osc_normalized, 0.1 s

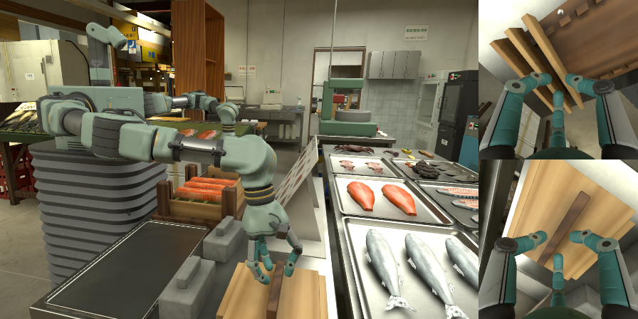R 693 -376 66, 22 -6 -97, -98 0 -22, 40, tips 0 -28 147, 24 14 147, -24 14 147. L 378 395 83, 0 0 -100, 0 -100 0, 25, tips 0 21 147, 18 -10 147, -18 -10 146. Base. Camera 743 -902 427, -23 94 -24, 97 24 1

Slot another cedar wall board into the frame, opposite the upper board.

[0.000, 0.000, 0.000, 0.000, 0.000, 0.000, 0.43, 0.000, 0.000, 0.000, 0.000, 0.000, 0.000, 0.000, 0.000, 0.000, 0.003, -0.008, -0.046, 0.018, 0.006, -0.015, 0.65, 0.000, 0.000, 0.000, 0.000, 0.000, 0.000, 0.000, 0.000, 0.000, 0.000, 0.000, 0.000]
